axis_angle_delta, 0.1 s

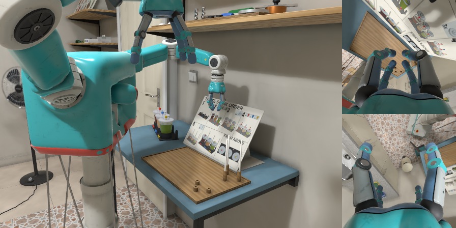R 302 -348 527, 0 0 -100, 54 84 0, 126, tips 0 -73 123, 72 0 123, 0 72 123, -72 0 123. L 466 356 261, -1 0 -100, 81 59 -1, 22, tips 0 18 123, 18 0 123, 0 -18 123, -18 0 123. Base. Camera 374 -874 549, -10 96 -25, 99 10 0

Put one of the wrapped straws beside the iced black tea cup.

right position: 0.0 0.0 0.0; ring: 0.0 0.0 0.0
left position: 2.4 -5.0 0.7; rotation: -0.11 0.02 -0.99 4.6; gripper: 2.2; index: 0.0 0.0 0.0; middle: 0.0 0.0 0.0; ring: 0.0 0.0 0.0
base: 0.0 0.0 0.0
